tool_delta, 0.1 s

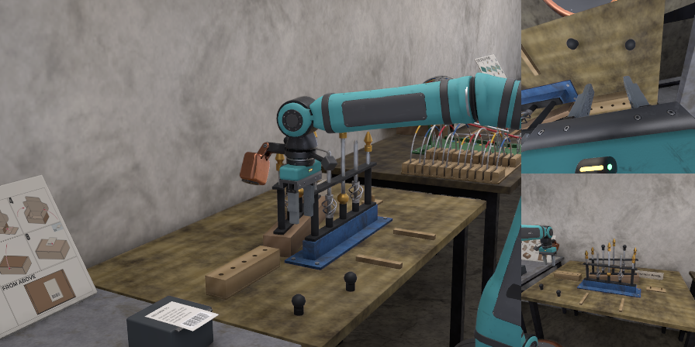R 79 445 1449, 0 100 1, -55 1 -84, 54. Base. Camera 1410, -1 23 97, 100 3 0

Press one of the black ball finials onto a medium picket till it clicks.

R521551542499500500500 B500500500
